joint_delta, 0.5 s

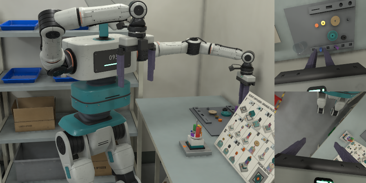R joints 133 22 -104 85 -51 97 -120, 431 -92 1166, 0 0 -100, 0 100 0, 128. L joints 97 78 -107 50 98 -84 31, 389 694 891, 0 -1 -100, -86 51 -1, 28. Torso joints 353. Base. Camera 1350 -830 1514, -74 60 -31, 62 78 1

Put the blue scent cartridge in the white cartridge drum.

L454489496486522544499500 B500500500
